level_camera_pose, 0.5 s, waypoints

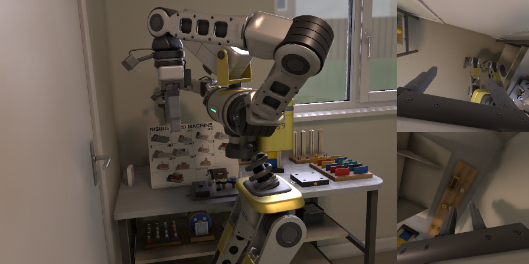R -170 271 1764, 0 100 0, -75 0 66, 29. L -63 114 728, 0 100 0, -16 0 99, 110. Base. Camera 1293, -1 19 98, 100 6 0
R458568691500600500425500566029 L484529432500600500484500599110 B500500500

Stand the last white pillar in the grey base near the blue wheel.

R460612692500600500427500569029
